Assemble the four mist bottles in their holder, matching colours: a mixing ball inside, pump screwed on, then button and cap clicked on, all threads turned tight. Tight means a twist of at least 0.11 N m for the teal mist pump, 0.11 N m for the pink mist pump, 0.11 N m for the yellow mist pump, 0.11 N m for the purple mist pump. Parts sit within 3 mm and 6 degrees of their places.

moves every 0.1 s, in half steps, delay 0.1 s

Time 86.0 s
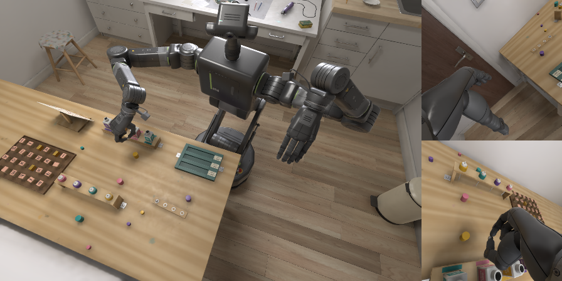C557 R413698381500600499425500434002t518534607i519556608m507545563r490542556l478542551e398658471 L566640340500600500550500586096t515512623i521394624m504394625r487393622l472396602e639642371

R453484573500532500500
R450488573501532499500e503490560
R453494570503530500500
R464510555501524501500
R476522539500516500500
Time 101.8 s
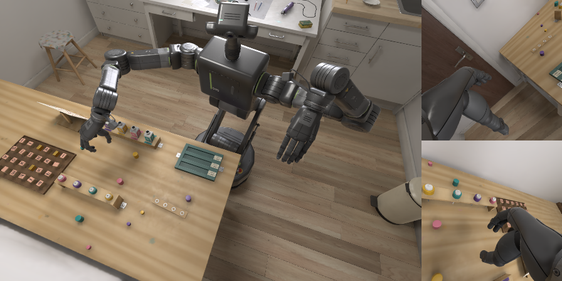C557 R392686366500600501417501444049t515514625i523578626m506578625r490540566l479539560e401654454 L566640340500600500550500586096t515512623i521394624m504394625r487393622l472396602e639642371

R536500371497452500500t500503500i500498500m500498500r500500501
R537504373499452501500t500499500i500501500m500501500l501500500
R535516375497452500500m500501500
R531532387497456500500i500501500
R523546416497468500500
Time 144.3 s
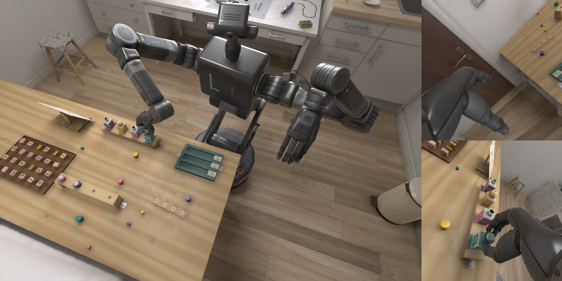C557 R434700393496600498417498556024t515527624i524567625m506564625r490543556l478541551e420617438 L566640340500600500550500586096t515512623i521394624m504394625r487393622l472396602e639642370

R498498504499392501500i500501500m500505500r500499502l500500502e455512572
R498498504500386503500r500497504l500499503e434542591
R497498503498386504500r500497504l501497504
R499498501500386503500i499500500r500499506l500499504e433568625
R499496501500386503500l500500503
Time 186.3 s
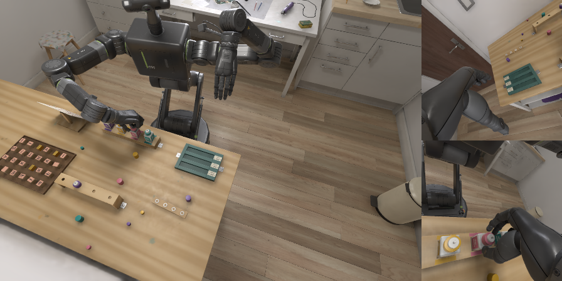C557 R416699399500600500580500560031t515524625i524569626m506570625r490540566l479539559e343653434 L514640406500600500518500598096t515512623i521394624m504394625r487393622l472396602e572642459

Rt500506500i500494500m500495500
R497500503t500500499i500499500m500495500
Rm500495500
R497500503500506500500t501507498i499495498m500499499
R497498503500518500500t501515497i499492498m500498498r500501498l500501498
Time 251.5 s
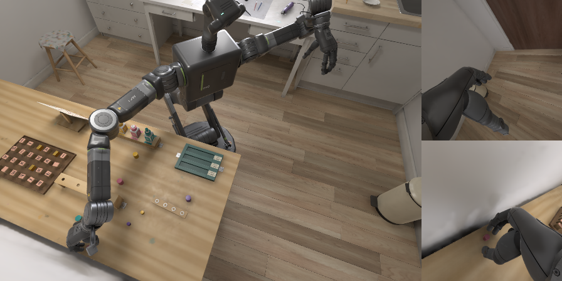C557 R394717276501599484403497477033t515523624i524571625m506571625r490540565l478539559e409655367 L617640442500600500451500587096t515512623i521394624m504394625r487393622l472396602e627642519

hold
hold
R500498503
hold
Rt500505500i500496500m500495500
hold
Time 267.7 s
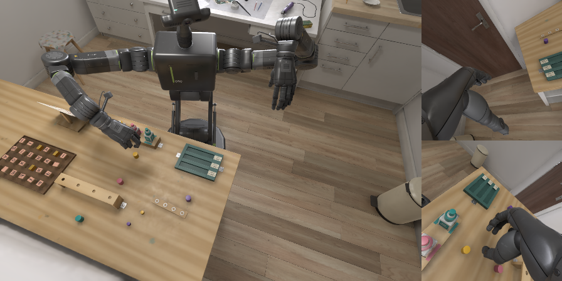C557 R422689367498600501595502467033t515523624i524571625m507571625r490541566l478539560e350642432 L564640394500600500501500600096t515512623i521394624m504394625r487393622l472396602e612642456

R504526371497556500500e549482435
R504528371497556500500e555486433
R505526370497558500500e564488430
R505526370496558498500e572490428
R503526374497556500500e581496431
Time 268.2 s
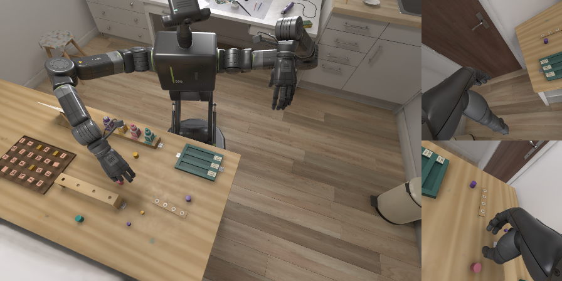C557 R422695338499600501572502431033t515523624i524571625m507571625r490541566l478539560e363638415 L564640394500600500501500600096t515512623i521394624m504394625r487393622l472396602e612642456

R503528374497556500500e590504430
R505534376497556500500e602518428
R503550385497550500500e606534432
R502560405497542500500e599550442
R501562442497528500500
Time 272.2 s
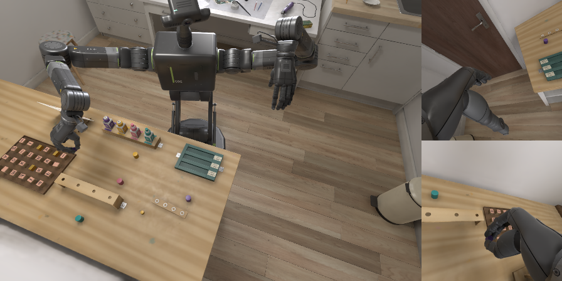C557 R369682360500600498415499447004t515537624i523555625m506558625r490542556l478541551e347636441 L564640394500600500501500600096t515512623i521394624m504394625r487393622l472396602e612642455

R494510505503504500500e499504501
hold
hold
hold
B500503497
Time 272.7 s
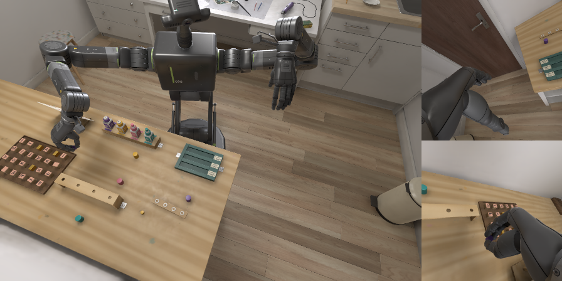C557 R367685362500600500413500451004t515537624i523555625m505557625r490543556l478542551e347637442 L564640394500600500501500600096t515512623i521394624m504394625r487393622l472396602e612642455

B501511487
B502523472
B504535457
Rt500512496 B506545445
B507553437
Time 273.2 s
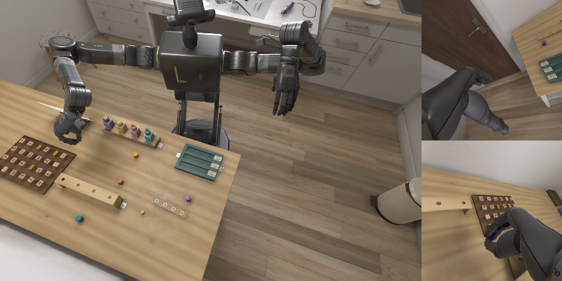C557 R367685372501600500409501460004t515537624i523555625m505557625r490543556l478542551e353637451 L565640385500600500510500599096t515512623i521394624m504394625r487393622l472396602e618642445

B508558430
B508561426
B508560426
B508558429
B507552437
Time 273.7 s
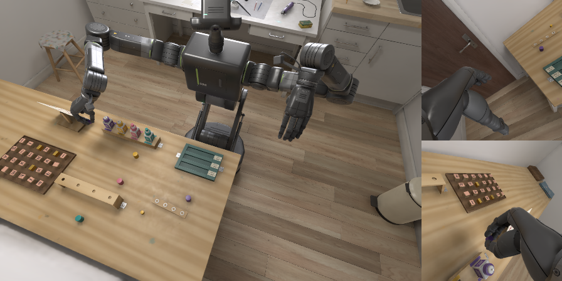C557 R373685398500600500401500485004t514537624i523555625m505557625r490543556l478542551e379637477 L569640358500600500536500593096t515512623i521394624m504394625r487393622l472396602e634642403

B506544446
B504535457
R494502503500500500500 B503524470
B501511486
hold
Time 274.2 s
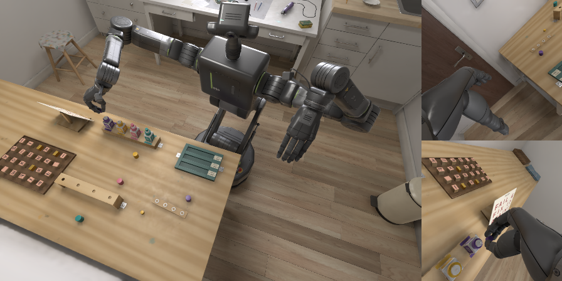C557 R380685412500600500400500501004t514537624i523555625m505557625r490543556l478542551e401637492 L567641341500600500551500586096t515512623i521394624m504394625r487393622l472396602e638642372

hold
hold
hold
hold
hold
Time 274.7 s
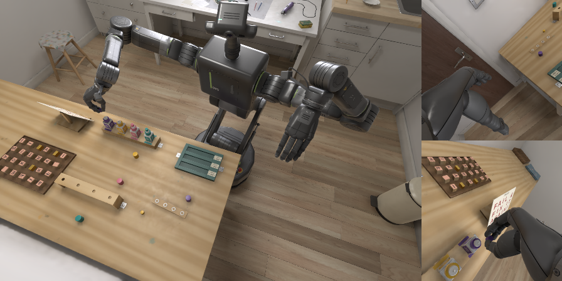C557 R380685413500600500400500501004t514537624i523555625m505557625r490543556l478542551e402637492 L566640342500600500551500586096t515512623i521394624m504394625r487393622l472396602e638642371

hold
hold
R501510501t499511497
R503520500
R503526500
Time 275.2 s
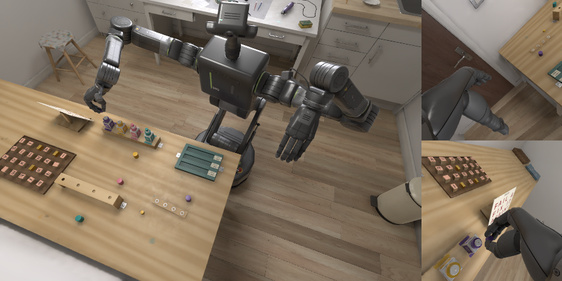C557 R380686413500600500400500501004t514537624i523554625m505557625r490543556l478542551e402637492 L566640342500600500551500586096t515512623i521394624m504394625r487393622l472396602e638642371

R501522501t501512496
R501512501
hold
hold
R502504496
R500510492
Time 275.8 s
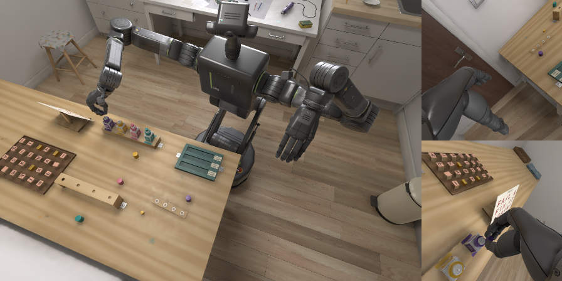C557 R380690412500600500400500501004t513537624i523554625m505557625r490543556l478542551e402638492 L566640342500600500551500586096t515512623i521394624m504394625r487393622l472396602e638642371

R500514494
R500514497
R501512501
R501510501
hold
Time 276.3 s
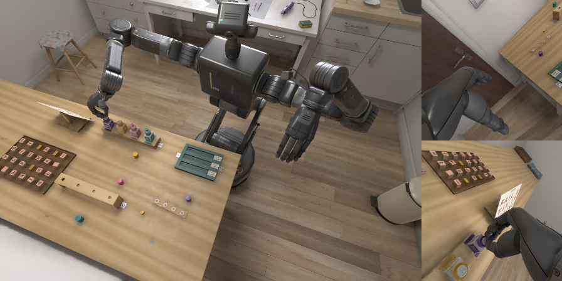C557 R380693411500600500400500501004t513537624i523554625m505557625r490543556l478542551e401639490 L566640341500600500551500586096t515512623i521394624m504394625r487393622l472396602e638642371

hold
hold
Rt501506498i500498499m500496498
Rt500499500i500499500m500499500
Ri500501500m500501500
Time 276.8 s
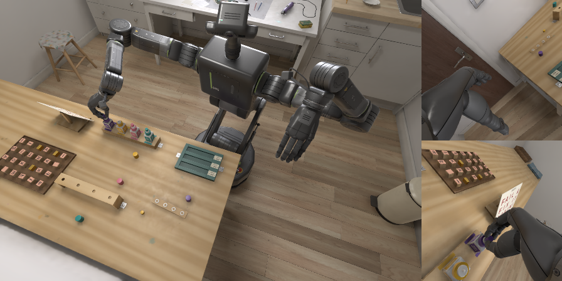C557 R381694411500600500400500501005t513537624i523554625m505557625r490543556l478542551e401639490 L566640342500600500551500586096t515512623i521394624m504394625r487393622l472396602e638642371

Rt500499500i500502500m500502500
Rt500499500i500503500m500503500
Rt500498500i500503500m500503500
Rt501494500i500509500m500507500r500499504l500499503
Rm501505500
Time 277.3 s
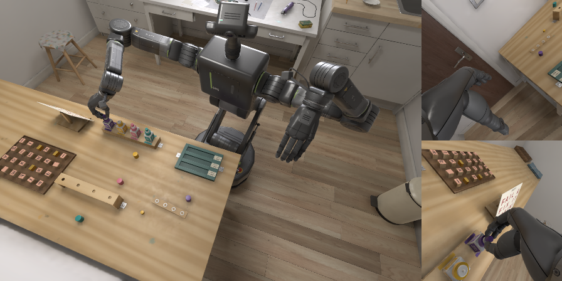C557 R381694411500600500400500501010t513534624i524557625m505561625r490543556l478542551e401639490 L566640342500600500551500586096t515512623i521394624m504394625r487393622l472396602e638642371

Rt501496500m501503500r500498507l501498506
Rl500499503
R499490501r500500503
R499472501r500500502l500500502
R487468504499500499500r500500502
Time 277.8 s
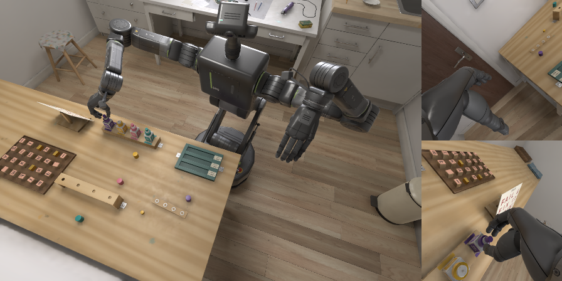C557 R380694411500600500400500501022t514529624i524565625m506566625r490541563l478540556e401639490 L566640342500600500551500586096t515512623i521394624m504394625r487393622l472396602e638642371

R470478506499500496500
R466492507r500500502l501500502
R479502503500500497500
R496506501
R501506499
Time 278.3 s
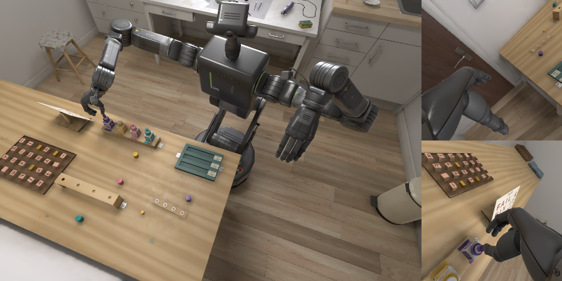C557 R375690412503600500400503501022t514529624i524565625m506566625r490541566l479539559e401639492 L566640342500600500551500586096t515512623i521394624m504394625r487393622l472396602e638642371

R503508500
R501516501
R501522501
R500530503e496518498
R497534503t501500500e496520501
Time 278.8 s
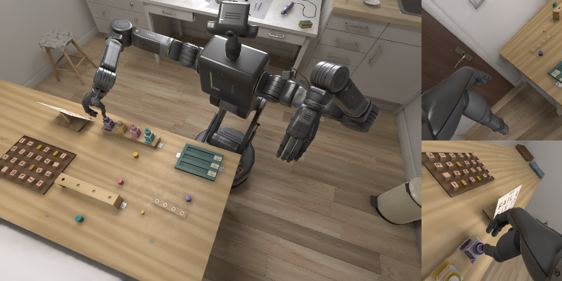C557 R376692412502600499400502501022t514529624i524565625m506566625r490541566l479540559e401640491 L566640342500600500551500586096t515512623i521394624m504394625r487393622l472396602e638642371

Re496520501
R494520505
R494502505t503500501
R494486503
R496472501
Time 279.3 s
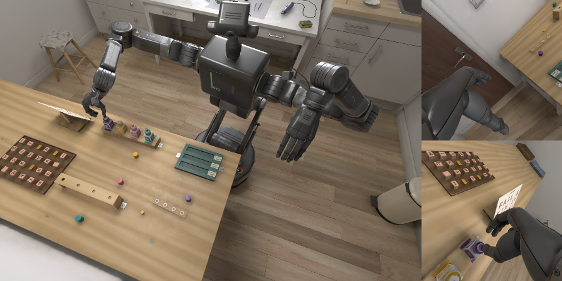C557 R376692412503600499400503501023t515528624i524565625m506566625r490541566l479540559e401642492 L566641342500600500551500586096t515512623i521394624m504394625r487393622l472396602e638642371

R500468500
Rt499500500
hold
hold
hold
R510486485500494500500t500494500i500506500m500505500
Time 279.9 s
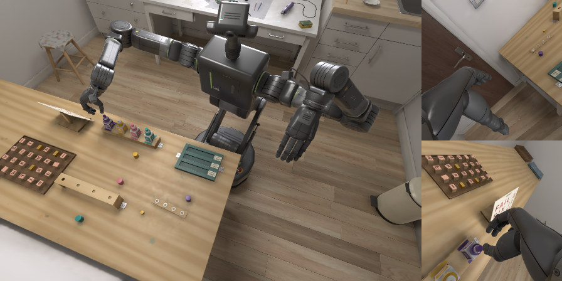C557 R375688412503600500400503501022t515528624i524565625m506566625r490541566l479540559e401641491 L566640342500600500551500586096t515512623i521394624m504394625r487393622l472396602e638642371

R521476464500488500500e502474473
R541482432499478501500
R556500405499470501500
R567516389500462500500
R567520384500462500500e506484410
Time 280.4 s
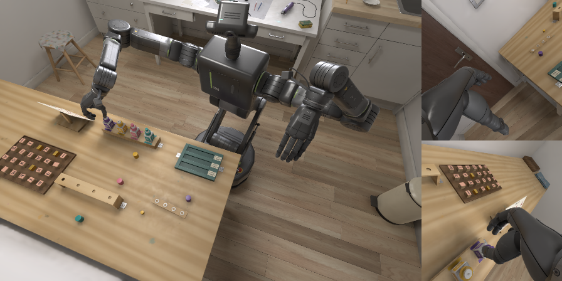C557 R381685403502600499400502491033t515523624i524571625m506570625r490541566l479540559e401636483 L566640342500600500551500586096t515512623i521394624m504394625r487393622l472396602e638642371

R567522387499462501500e512484410
R567520387499462501500e516488409
R567520387497460500500e519496409
R567520387497462500500e522504412
R567524387499462501500e528508409
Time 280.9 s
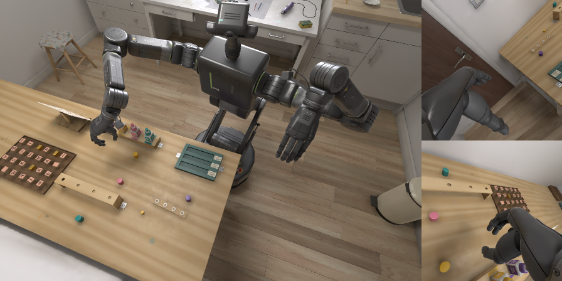C557 R399691371502600501410502456034t515523624i524571625m506571625r490541566l479540559e404633460 L566640341500600500551500586096t515512623i521394624m504394625r487393622l472396602e638642371

R567524387499462501500e532512408
R567520387497462500500e537518411
R565520388497462500500e543524408
R565520388497460500500e549528411
R565522388499460501500e557534409
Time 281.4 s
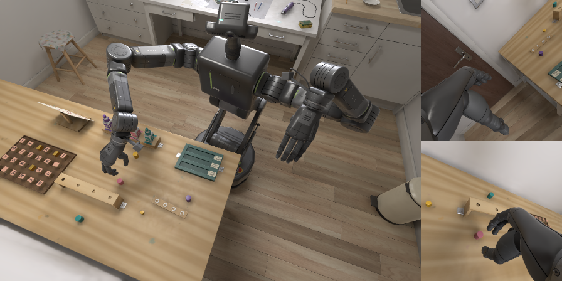C557 R414696345501600501427501431034t515523624i524571625m506571625r490541566l479540559e413637436 L566640341500600500551500586096t515512623i521394624m504394625r487393622l472396602e638642371

R564524386497462503500e566538412
R562530388497464503500
R558542398497466500500
R547554415497470500500
R528558447499482501500
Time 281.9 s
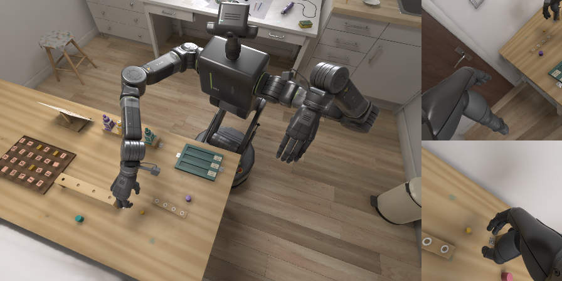C557 R432705314500600501456501410034t515523624i524571625m506571625r490541566l479540559e430648414 L566641341500600500551500586096t515512623i521394624m504394625r487393622l472396602e638642371

R509552478499492501500
R497530497
hold
hold
hold
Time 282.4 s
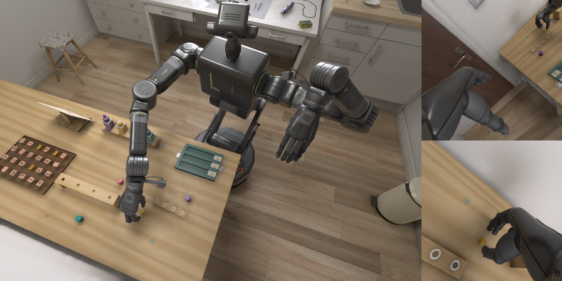C557 R436715306500600500464500407034t515523624i524571625m506571625r490541566l479540559e438657408 L566640341500600500551500586096t515512623i521394624m504394625r487393622l472396602e638642371

hold
R500498503
hold
R500498506
hold
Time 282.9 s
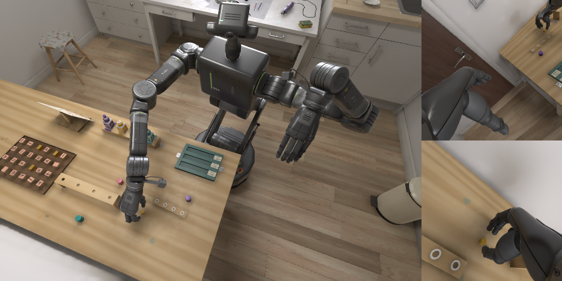C557 R436715306500600500464500407034t515523624i524571625m506571625r490541566l479540559e438657408 L566640341500600500551500586096t515512623i521394624m504394625r487393622l472396602e638642371

hold
hold
R500508506t500506500i500496500m500495500
R504520507
R504528507
R501522504t500505500i500496500m500495500
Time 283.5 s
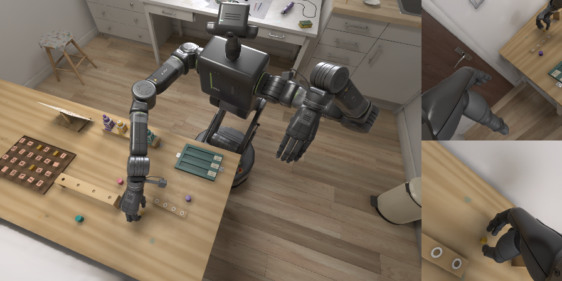C557 R436717307500600500464500407026t515527624i524568625m506567625r490541566l479540559e437657408 L566640341500600500551500586096t515512623i521394624m504394625r487393622l472396602e638642371

R498510504t500504500
Rt500504500i500496500m500495500
R500498503t500504500i500496500m500495500
Rt500504500i500496500m500495500
Rt500504500i500496500m500495500
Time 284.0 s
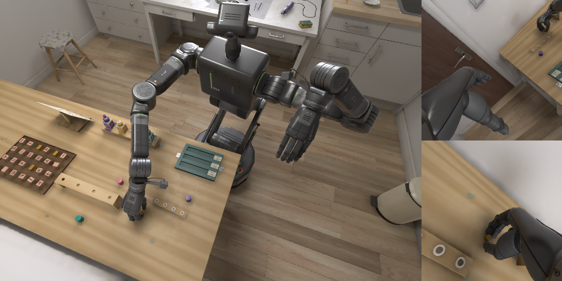C557 R436720307500600500464500407014t515533624i524563625m506560625r490541566l479540559e437659408 L566640341500600500551500586096t515512623i521394624m504394625r487393622l472396602e638642371

R498494504t499505500i500496500m500495500
R498476510t499503500i500496500m500495500e493478507
R492456521500504500500t500503499i500499500m500499499
R478444556500514500500t501508497i499497499m500498498r500500498l500500499
R464448591500524500500t502514495i499495498m500496497r500500497l500500497
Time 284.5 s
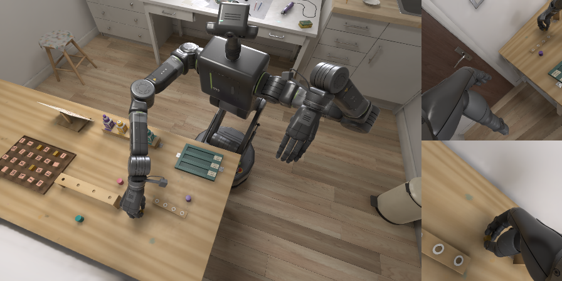C557 R436718308500600500464500407007t515536625i524559626m506555626r490541566l479540559e435655410 L566641341500600500551500586096t515512623i521394624m504394625r487393622l472396602e638642371

R454454616499528499500t502514495i498493497m500494497
R454460621499530499500i498492497m499494497r500500497l501500497e424444589
R453462623501530499500r500500497e437448588
R453462623503530500500r500500497l501501498
R453462623503530500500i499491497m500499500r500500497l500500498
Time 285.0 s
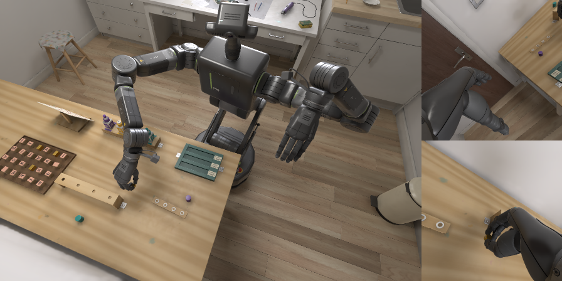C557 R426706335500600499443499418003t516539624i523560625m506552623r490541562l479540556e416641430 L566640341500600500551500586096t515512623i521394624m504394625r487393622l472396602e638642371

R453462623501532499500
R453462623501532499500i498489497m501502502r500501497l500500498e464474599
R451462624501532499500e469480599
R453462623501530501500i498489496m501500500r500501498l500501498e475482602
R451462621503530500500
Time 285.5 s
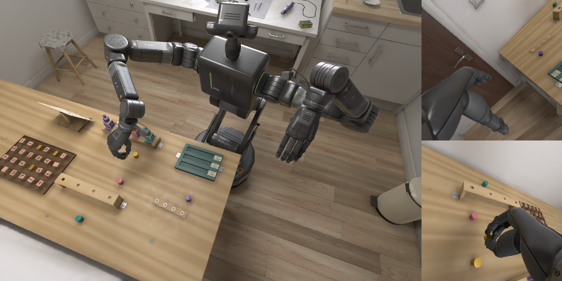C557 R414696365500600499423499436002t515540623i524561626m506551624r490541558l479540553e405634455 L566640341500600500551500586096t515512623i521394624m504394625r487393622l472396602e638642371

R450460623503530500500r499501498l500501499
R453466623501532499500
R454472621501530499500
R456480612501528499500
R467500582503520500500
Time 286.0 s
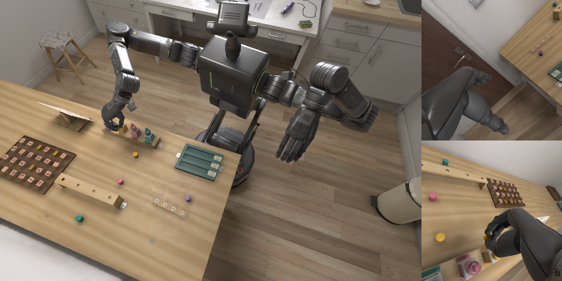C557 R404689391500600499410499456002t515539624i525560626m506551623r490542556l478541551e401636481 L566640341500600500551500586096t515512623i521394624m504394625r487393622l472396602e638642371

R481516547501512501500i497489496m500501501r500501500e501516537
R492518521503506500500
Rt502507498i498491497m500503502
R500500500
hold
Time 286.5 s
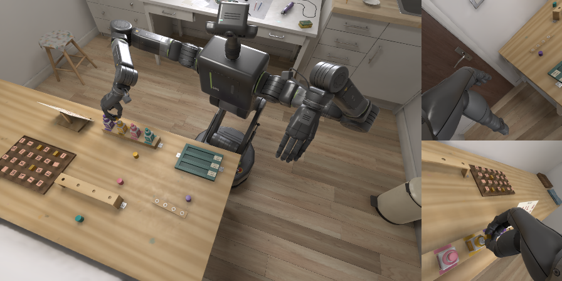C557 R398690406500600500405500467002t515539624i524560626m506551624r490543556l478541551e401640491 L566640342500600500551500586096t515512623i521394624m504394625r487393622l472396602e638642371

hold
hold
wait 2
R499500499
hold
R500498500
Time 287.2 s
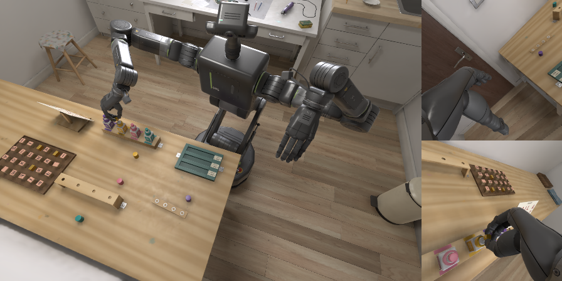C557 R398690406500600500405500468002t515539624i525560626m506552624r490543556l478541551e401640491 L566640342500600500551500586096t515512623i521394624m504394625r487393622l472396602e638642371

hold
hold
R500504506497500503500
R501512510
R502516509498500504500
R501514504
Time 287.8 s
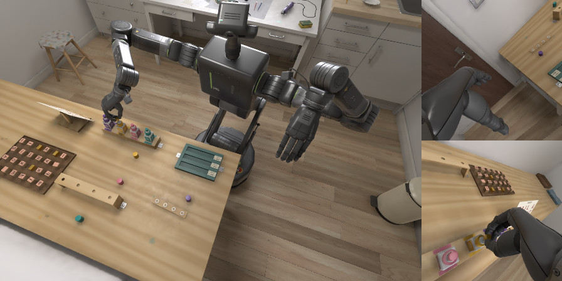C557 R398692407499600499405499468002t515539624i525560626m506552624r490543556l478541551e401641492 L566640342500600500551500586096t515512623i521394624m504394625r487393622l472396602e638642371

R499512501500500500500
R499510501
R500506500
Rt503508497i497490496
Rt503510497i497489496
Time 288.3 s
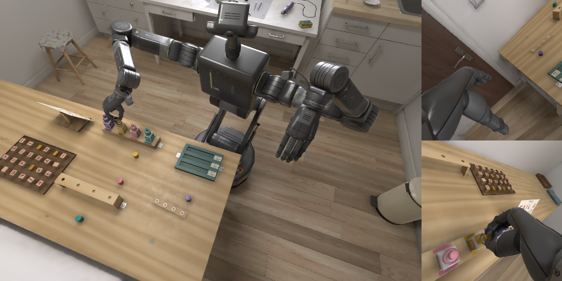C557 R398694407498600499405498467002t515539624i525560626m506552624r490543556l478541551e401642492 L566640342500600500551500586096t515512623i521394624m504394625r487393622l472396602e638642371

Rt503511496m500501501
Rt503512496i498488496
Rt502506498i499494498m500501500
Rt500499500i499500500m500501500
Ri500501500m500502500
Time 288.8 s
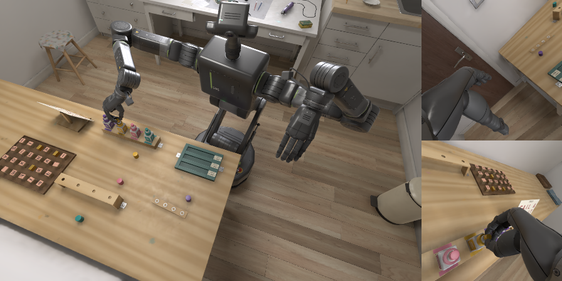C557 R398694407498600499405498467002t516539624i524560625m506551624r490543556l478541551e401642492 L566640342500600500551500586096t515512623i521394624m504394625r487393622l472396602e638642371

Rt500498500i500502500m500503501
Rt500498500i500502500m500504501
Rt500497500i500502500m500505501
Rt500493500i499506500m500512501r500498503l500500502
Ri500504500r500497504l500499503
